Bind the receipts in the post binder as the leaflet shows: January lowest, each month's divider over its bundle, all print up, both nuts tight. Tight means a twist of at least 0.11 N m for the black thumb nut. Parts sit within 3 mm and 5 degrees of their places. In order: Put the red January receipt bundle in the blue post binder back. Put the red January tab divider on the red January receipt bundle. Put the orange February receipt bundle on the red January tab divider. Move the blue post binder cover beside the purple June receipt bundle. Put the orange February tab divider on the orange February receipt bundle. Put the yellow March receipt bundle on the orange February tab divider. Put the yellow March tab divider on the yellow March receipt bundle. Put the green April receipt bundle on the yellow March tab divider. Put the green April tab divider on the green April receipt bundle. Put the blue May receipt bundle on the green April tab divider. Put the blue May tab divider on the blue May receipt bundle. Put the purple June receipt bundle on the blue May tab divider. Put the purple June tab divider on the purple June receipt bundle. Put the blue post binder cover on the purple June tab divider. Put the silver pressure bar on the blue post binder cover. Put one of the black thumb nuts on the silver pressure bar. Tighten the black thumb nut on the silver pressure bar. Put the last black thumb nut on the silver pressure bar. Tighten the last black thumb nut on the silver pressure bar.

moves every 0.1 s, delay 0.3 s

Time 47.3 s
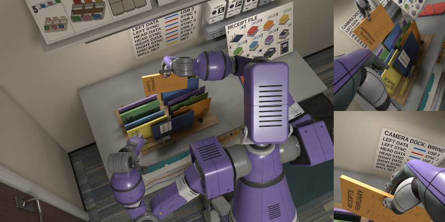C562 R487776445474597497483499599002t515540623i523557625m506557624r490543556e578741423 L462786355500600500479500402096t515512623i521394624m504394625r487393622e468800296

R498500499 B501484500
B501490500
hold
hold
hold
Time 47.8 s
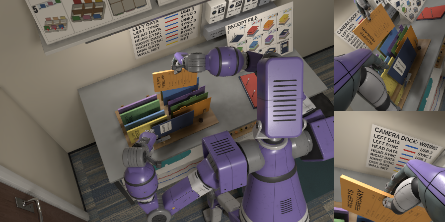C562 R498776449474597497483499599002t515540623i523557625m506557624r490543556e589741428 L473786360500600500479500402096t515512623i521394624m504394625r487393622e479800301

hold
hold
hold
hold
R513501499497503500500
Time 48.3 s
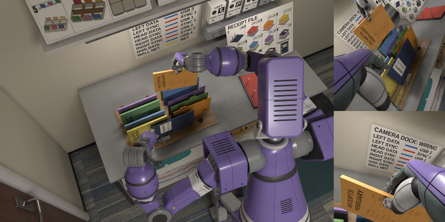C562 R498776449474597497483499599002t515540623i523557625m506557624r490543556e590741428 L473786359500600500479500402096t515512623i521394624m504394625r487393622e480800301

R529502499493506500500
R544503499490508500500e535491515
R552504498488510499500e542491515
R556504497486511500500e546498516
R557505497485512500500e548504515
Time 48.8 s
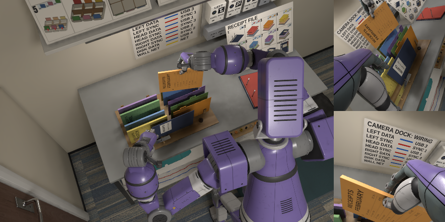C562 R506777449474596492489505599002t515540623i523557625m506557624r490543556e595741431 L473786360500600500479500402096t515512623i521394624m504394625r487393622e480800301

R558505498484513501500e551507512
R558504497484513502500e553509509
R558505497484513503500e555510505
R557506497484513503500
R558510498483514504500
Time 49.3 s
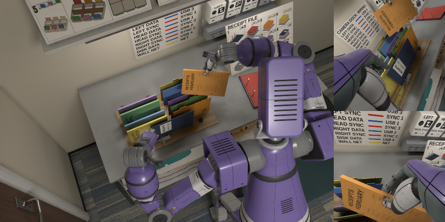C562 R535779449469592474510530595002t515540623i523557625m506557624r490543556e619740440 L473786360500600500479500402096t515512623i521394624m504394625r487393622e480800301

R556511499483515506500
R555514500483516507500
R551516501484515508500
R549521503484514509500
R546523505486514509500
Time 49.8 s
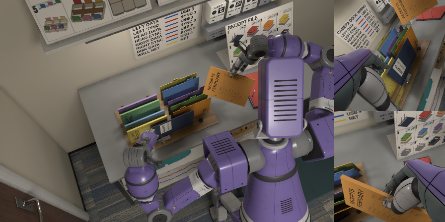C562 R565783448453579459529557577002t515539623i523556625m506557624r490543556e650748441 L473786360500600500479500402096t515512623i521394624m504394625r487393622e480800301

R543526507487514509500t505523489
R542528509487514510500
R540530511488514511500
R538530513490514512500
R537530516490515512500
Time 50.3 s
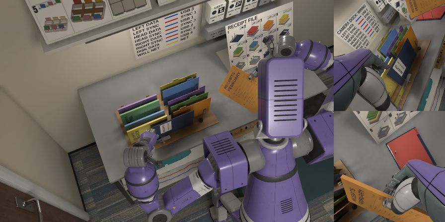C562 R586793451433560456535577552002t515539623i523556625m506557624r490543556e677762430 L473786360500600500479500402096t515512623i521394624m504394625r487393622e480800301

R537530518491515512500
R536529520492514512500
R536528521493514512500
R534525523494514512500
R535525525494514513500
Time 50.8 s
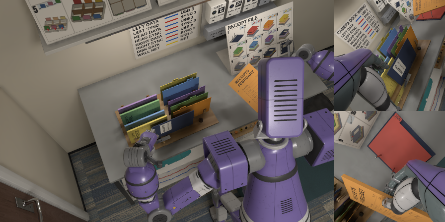C562 R607810461411533469526593524003t516539623i523556625m506557623r490543556e694769415 L473786360500600500479500402096t515512623i521394624m504394625r487393622e480800301

R535523526495513513500
R533523525496513512500
R524523519497510509500
R516522513498507505500e495507506
R507514506
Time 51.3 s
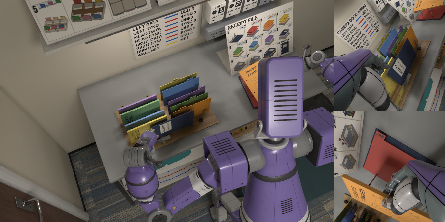C562 R625822476401509489508599508003t516538623i523556625m506556623r490543556e697773409 L473786360500600500479500402096t515512623i521394624m504394625r487393622e480800301

R502504502500501501500
Rt503524489i498489496m499491496
hold
hold
hold
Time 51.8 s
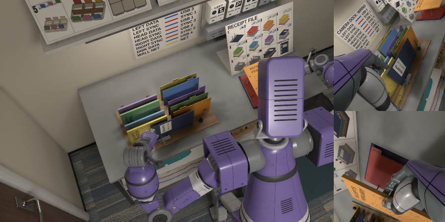C562 R631829481400502498502600505003t516538623i523556625m506556623r490543556e695777411 L473786360500600500479500402096t515512623i521394624m504394625r487393622e480800301

R499499500
hold
R499499500500500501500
hold
hold
R501505499499502502500
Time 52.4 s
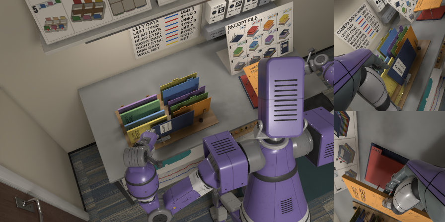C562 R630829481400502498502600505003t516538623i523556625m506557623r490543556e695777411 L473786360500600500479500402096t515512623i521394624m504394625r487393622e480800301

R501510499499503503500
R501511499
R500509499
R500508500500500501500
R500507500
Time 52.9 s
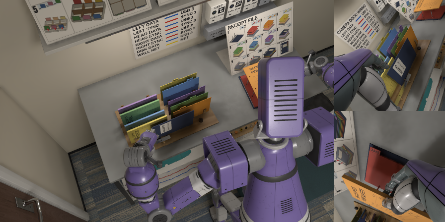C562 R630832481400499500499600505003t516538623i523556625m506557623r490543556e695777411 L473786360500600500479500402096t515512623i521394624m504394625r487393622e480800301

R500505500
hold
hold
hold
R499502500501500495500t501513495i499494498m500496498
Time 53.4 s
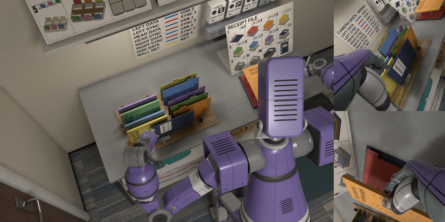C562 R631835481400499500499600505003t516539623i523556625m506557623r490543556e694779412 L473786360500600500479500402096t515512623i521394624m504394625r487393622e480800301

R499504500502500491500t499500500i500499500m500499500
R498506499503500487500t500499500i500501500m500501500
R497508499503500485500t500498500i500502500m500502500
R497509499504500484500t500498500i500502500m500502500
R498508499504500484500t500497500i500502500m500503500
R498508499504500484500t500494500i500505499m500505500r500498504
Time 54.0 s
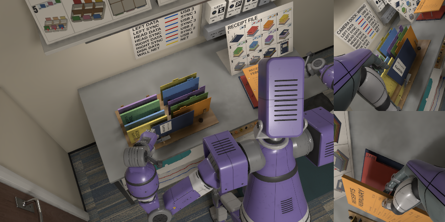C562 R631837481401510501510599508005t516537624i523557625m506557624r490543556e695778411 L473786360500600500479500402096t515512623i521394624m504394625r487393622e480800301

R497508500504500484500i500505500m500507501r500499505
R496508500503500484500i500504499m500507501r500499505
R496508499504500484500t500498501i500501500m500505501r500499505
R496509499504500484500r500499505
R497509499504500484500i500497500m500498501r500499504
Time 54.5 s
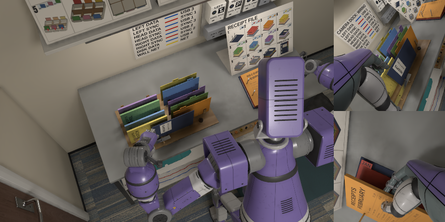C562 R630843480408538503538591516018t516532624i523565625m506565624r490542559e695775411 L473786360500600500479500402096t515512623i521394624m504394625r487393622e480800301

R497508500503500485500i500496499m500495500
R499507500503500487500i500495499e494498509
R505504502503500490500
R511500503502500493500i500496500
R512490502501500493500
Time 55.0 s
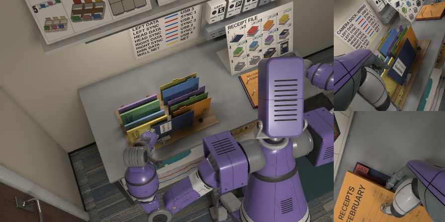C562 R629849480422562507562575522023t515530625i524567626m506567626r490540566e693775414 L473786360500600500479500402096t515512623i521394624m504394625r487393622e480800301

R508481500502499491500
R495479491503493489500i500501500
R484480483504486488500
R476483477504481489500
R473486474504478491500
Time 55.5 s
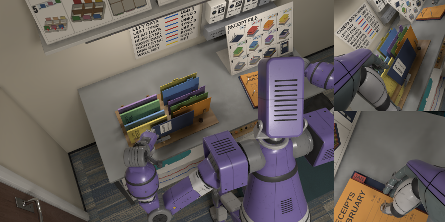C562 R633846481433574509573563526019t515530625i524562625m506564625r490540566e693773415 L473786360500600500479500402096t515512623i521394624m504394625r487393622e480800301

R469487474504476491500
R467486475505476491500
R466486477506477492500
R466485478507477493500e490495513
R470487482506480495500e489495513
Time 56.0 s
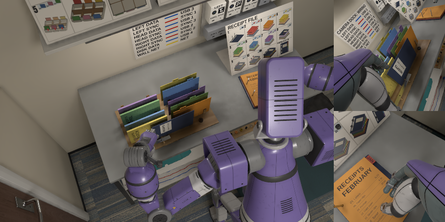C562 R622838469447585496569545556019t515530625i524564625m506564625r490540566e692771416 L473786360500600500479500402096t515512623i521394624m504394625r487393622e480800301

R477490487505485496500
R487495493502492498500
hold
hold
R500500500
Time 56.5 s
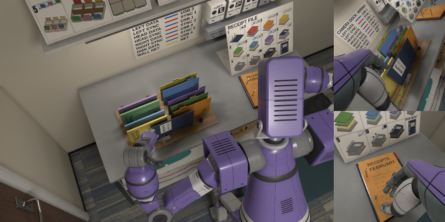C562 R607831457461591490547530583019t515530625i524564625m506564625r490540566e687770422 L473786360500600500479500402096t515512623i521394624m504394625r487393622e480800301

hold
B500503500
B499507500
B499512500
B498517500
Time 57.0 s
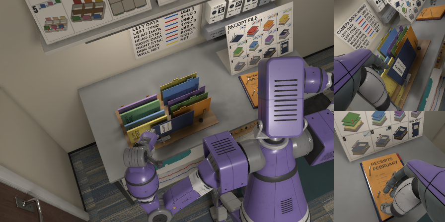C562 R606830457461591489546530584019t515530625i524564625m506564625r490540566e686770423 L473786360500600500479500402096t515512623i521394624m504394625r487393622e480800301

B498522500
B497526500
B497529500
B496532500
B496535500
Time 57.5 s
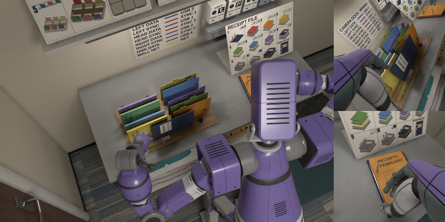C562 R598830453461591489546530584019t515530625i524564625m506564625r490540566e680770420 L465786356500600500479500402096t515512623i521394624m504394625r487393622e473800298

B496536500
B496538500
B496538500
B496538500
B496537500
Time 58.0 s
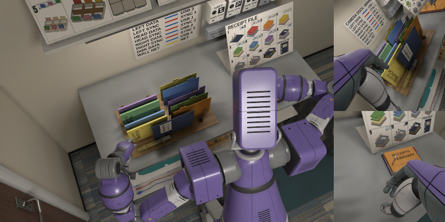C562 R582830446461591489546530584019t515530625i524564625m506564625r490540566e664770413 L449786349500600500479500402096t515512623i521394624m504394625r487393622e458800291

B496535500
B496532500
B497529500
B497526500
R500500500 B498522500
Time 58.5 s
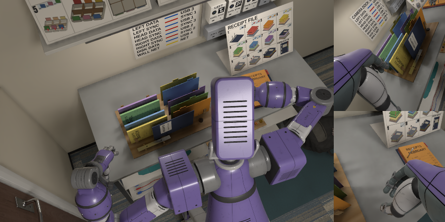C562 R564830438461592489546530584019t515530625i524564625m506564625r490540566e646770405 L431786340500600500479500402096t515512623i521394624m504394625r487393622e439800283

B498517500
B499512500
B499507500
hold
hold
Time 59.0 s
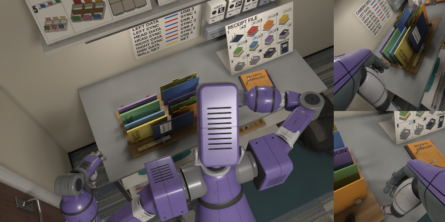C562 R553830433461592489546530584019t515530625i524564625m506564625r490540566e634770399 L420786336500600500479500402096t515512623i521394624m504394625r487393622e428800277

hold
hold
hold
R494487498501497499500t500503500i500497500m500497500
R487474496503493499500t500507498i499498499m500497499
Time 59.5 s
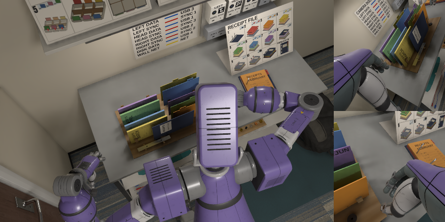C562 R552830432461591489546530584019t515530625i524564625m506564625r490540566e632770398 L419786335500600500479500402096t515512623i521394624m504394625r487393622e426800277

R475465494505487498500t500502500i500499500m500498500
R465465492507482497500t500506498i499498499m500497499
R455474489509478497500t501513496i499494499m500494498r500500497
R448484486510476497500t500499500i500501500m500501500r500500501e464492527
R444489484511475499500t500504499i500499500m500498499r500500499e459493526
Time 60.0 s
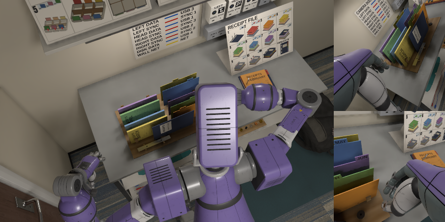C562 R545819430465593489534524591013t515534624i524562625m506562625r490540566e629767401 L419786335500600500479500402096t515512623i521394624m504394625r487393622e426800277

R445491484511476500500t499491503i501503502m500503502r500500502
R446494482510477501500i501501501
R446497480509478502500
R447500479509479503500
R450503479508480504500
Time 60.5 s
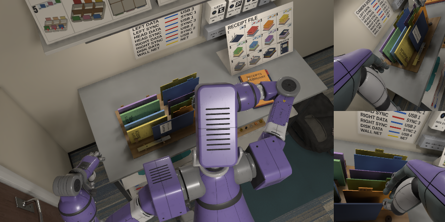C562 R517811421471596493492505600008t515537623i523561625m506560625r490540565e610764414 L419786335500600500479500402096t515512623i521394624m504394625r487393622e426800277

R465511484505486503500
R480518490503491502500e484511502
R492514496
R498505499
hold
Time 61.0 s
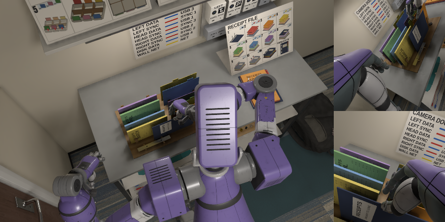C562 R494814410469595496460491591013t515533625i524561625m506561626r490540566e590767420 L419786335500600500479500402096t515512623i521394624m504394625r487393622e426800277

hold
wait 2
R501501501
hold
R501501501
hold
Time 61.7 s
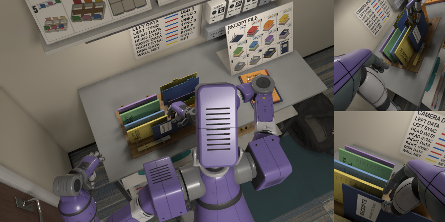C562 R493816410468595496459490590013t515533625i524561625m506561626r490540566e588769420 L419786335500600500479500402096t515512623i521394624m504394625r487393622e426800277

hold
hold
R500506500
R500512500
R499513500
R499511500
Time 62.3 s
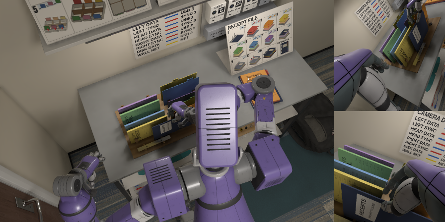C562 R493817410468595496459490590013t515533625i524561625m506561626r490540566e588769420 L419786335500600500479500402096t515512623i521394624m504394625r487393622e426800277

R500507500
hold
hold
hold
Rt500506500i500495500m500495500
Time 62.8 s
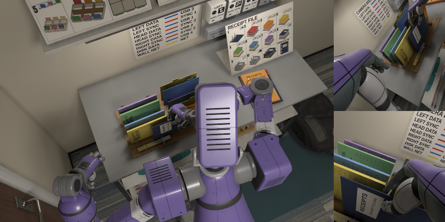C562 R493822410468595496459490591013t515533625i524561625m506561626r490540566e588773419 L419786335500600500479500402096t515512623i521394624m504394625r487393622e426800277

hold
Rt500506500i500494500m500494500
Rt500505500i500494500m500494500
Rt500505500i500494500m500494500
Rt500504499i499498499m500498499
Rt501512495i498496498m500496497r500500498
Rt502520491i497493496m499493495r500500497
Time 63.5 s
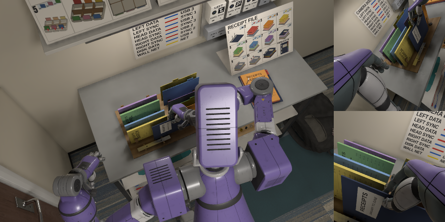C562 R493822410468595496459490591001t515539625i524555626m506555626r490540566e588773419 L419786335500600500479500402096t515512623i521394624m504394625r487393622e426800277

Rt502520491i498491496m499491495
Rt502520492i498490496m499490495r500500497
R499494500498500499500r500500497
R499483501494500498500t502519492
R497468501492500497500r500500497
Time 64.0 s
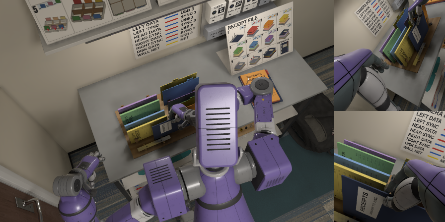C562 R493822410468595496459490591000t515541624i524554625m506554625r490540563e588773419 L419786335500600500479500402096t515512623i521394624m504394625r487393622e426800277

R493455499494500498500
R489446497497500498500
R486444496r500501497e485461500
R484446497499500500500
R482446499499500500500
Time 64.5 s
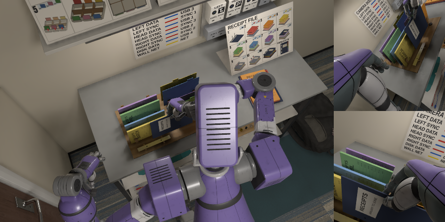C562 R491807410471595487458500591000t515541624i524554625m506554625r490541559e587764420 L419786335500600500479500402096t515512623i521394624m504394625r487393622e426800277

R476451503r500501499
R469462508
R463476517499500500500
R459490527499500500500
R459499535499500500500
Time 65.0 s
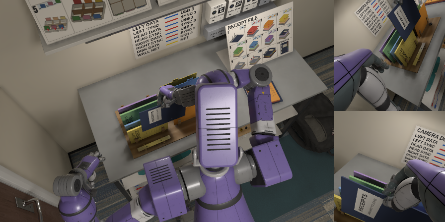C562 R481780409472595486459501591000t515541624i524554625m506554626r490542556e577746418 L419786335500600500479500402096t515512623i521394624m504394625r487393622e426800277

R461503540
R464503542
R466503543
R469506543500500500500e464503488
R471509541e463501484
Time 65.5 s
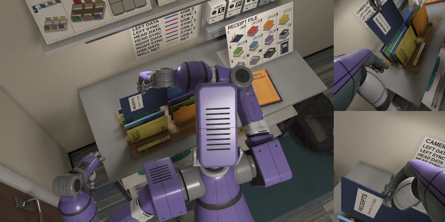C562 R459776424474595483458504591000t515541624i524554625m506554626r490542556e558745415 L419786335500600500479500402096t515512623i521394624m504394625r487393622e426800277

R478518532e470508488
R489534517e489516498
R498544506502501501500e505521506
R501549502
R501543501
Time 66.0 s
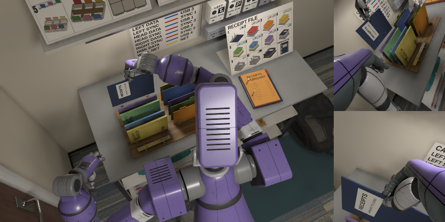C562 R444782442474595482458505590000t515541624i524554625m506554626r490542556e539748408 L419786335500600500479500402096t515512623i521394624m504394625r487393622e426799277

R500538500e502525504
R500524499e503518502
R500512499e501508501
hold
Rt502518493m499489494r500501500
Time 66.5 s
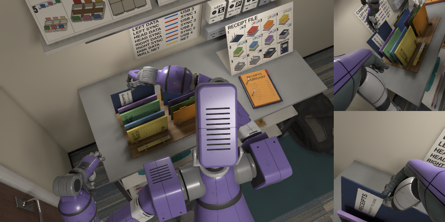C562 R444804443474595484458504591000t515541624i524554625m506554626r490542556e541759411 L419786335500600500479500402096t515512623i521394624m504394625r487393622e426800277

hold
hold
R501500499503500499500
R501500497506500498500
R500501497507500498500
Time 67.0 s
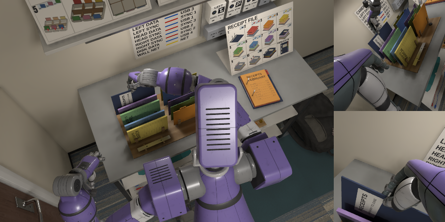C562 R444806443473595484458504591000t515541624i524554625m506553625r490543556e541761411 L419786335500600500479500402096t515512623i521394624m504394625r487393622e426800277

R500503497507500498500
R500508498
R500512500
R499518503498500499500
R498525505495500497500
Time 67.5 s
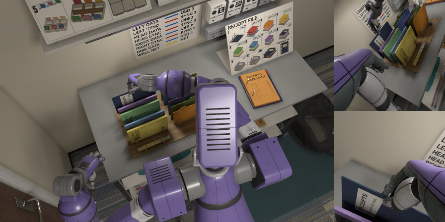C562 R444807442476597494458495591000t515541624i524554625m506553625r490543556e541760411 L419786335500600500479500402096t515512623i521394624m504394625r487393622e426800277

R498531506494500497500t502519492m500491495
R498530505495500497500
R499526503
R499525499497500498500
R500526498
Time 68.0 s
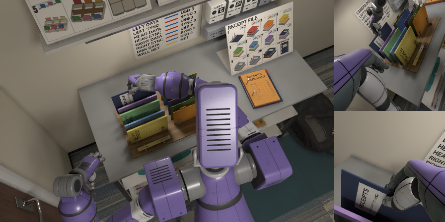C562 R443814445477597490458500591000t516541624i524554625m506553625r490543556e538764410 L419786335500600500479500402096t515512623i521394624m504394625r487393622e426800277

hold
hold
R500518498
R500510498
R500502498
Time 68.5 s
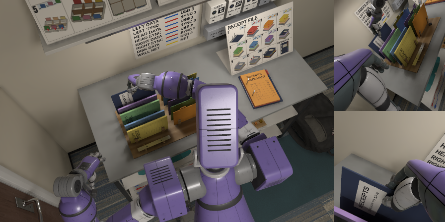C562 R443814446479597489457501590000t517541624i524554625m507553624r490544555e536765408 L420786335500600500479500402096t515512623i521394624m504394625r487393622e426800277

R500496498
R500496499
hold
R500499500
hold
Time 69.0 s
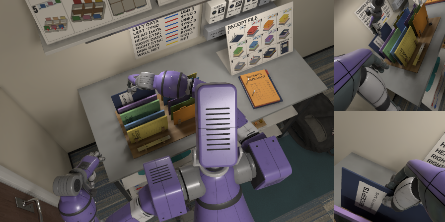C562 R443813445480597487458503591000t517541624i524554625m507554625r490543556e536764408 L419786335500600500479500402096t515512623i521394624m504394625r487393622e426800277

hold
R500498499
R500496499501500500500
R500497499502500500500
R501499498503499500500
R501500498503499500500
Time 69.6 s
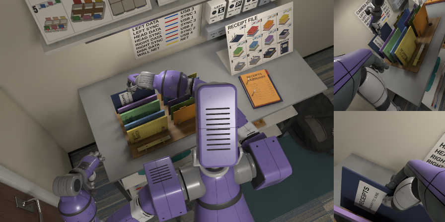C562 R443812445479597487458503591000t517541624i524554625m507554625r490543556e536764408 L419786335500600500479500402096t515512623i521394624m504394625r487393622e426800277

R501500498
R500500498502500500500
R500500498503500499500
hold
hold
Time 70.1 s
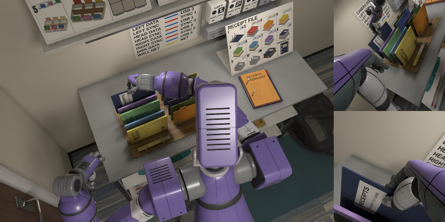C562 R443812444479597491457499590000t517541624i524554625m507554625r490543556e538763409 L419786335500600500479500402096t515512623i521394624m504394625r487393622e426800277

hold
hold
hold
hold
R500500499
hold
